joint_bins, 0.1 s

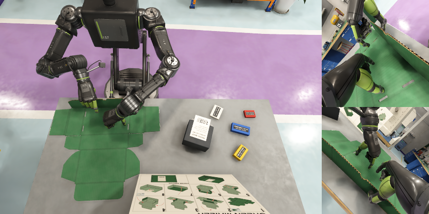R joints 63 26 -53 115 37 -91 47, 510 -43 862, 17 6 -98, 94 30 18, 42, tips 15 9 117, 14 88 121, 6 44 74, -10 40 66, -21 39 60. L joints 82 22 -73 62 103 -72 -55, 585 50 816, 10 1 -100, -1 100 1, 54, tips 13 0 125, 13 -96 126, 6 -43 71, -10 -41 63, -22 -40 57. Torso joints 253. Base. Camera 928 278 1657, -46 0 -89, -2 100 2

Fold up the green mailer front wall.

128 138 137 136 147 128 116 134 130 129 128 128 128 128 128 128 128 128 128 128 128 128 128 128 128 128 128 128 128 128 146 128 127 128 128 129 128 128 128 128 128 128 128 128 128 128 128 128 128 128
